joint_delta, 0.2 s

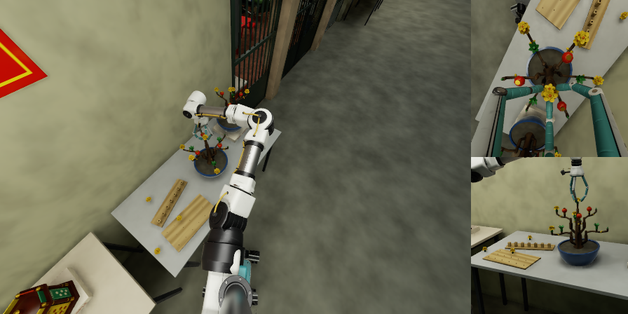R joints 47 115 -59 99 105 -79 14, 250 -739 392, 1 -1 -100, 89 -45 1, 31, tips 0 -21 197, 20 11 198, -19 11 198. Torso joints 525. Base. Head -83 58. Camera -24 -72 1256, 6 -53 -85, -99 -12 0

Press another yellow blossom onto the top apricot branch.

R499499506498504490498485t500521493i472484489m527484489 B500500500 E500500
